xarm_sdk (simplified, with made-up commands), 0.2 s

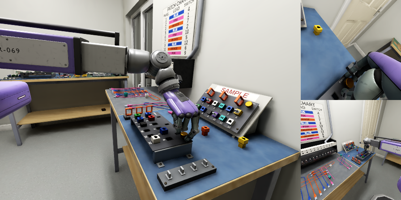R 684 -134 62, -1 1 -100, 44 -90 -1, 24, tips 15 27 121, 24 67 123, 5 66 123, -8 29 65, -17 31 57. Base. Camera 488 -483 285, 23 93 -29, 97 -24 2
arm.set_servo_cartesian([683.7, -134.0, 61.7, -179.2, 0.5, 26.3])
arm.set_gripper_position(223)
arm.move_thumb(15.2, 27.1, 121.4)
arm.move_index(24.4, 66.7, 122.9)
arm.move_middle(4.8, 66.4, 123.2)
arm.move_ring(-7.6, 28.8, 65.1)
arm.move_little(-17.2, 31.3, 56.7)
base.move(0.0, 0.0, 0.0)

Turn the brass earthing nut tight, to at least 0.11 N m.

arm.set_servo_cartesian([682.9, -134.2, 62.9, -179.6, -0.1, 56.0])
arm.set_gripper_position(218)
arm.move_thumb(15.2, 28.4, 122.1)
arm.move_index(24.4, 66.5, 122.9)
arm.move_middle(5.8, 67.2, 123.0)
arm.move_ring(-8.6, 29.8, 71.3)
arm.move_little(-17.2, 31.4, 66.0)
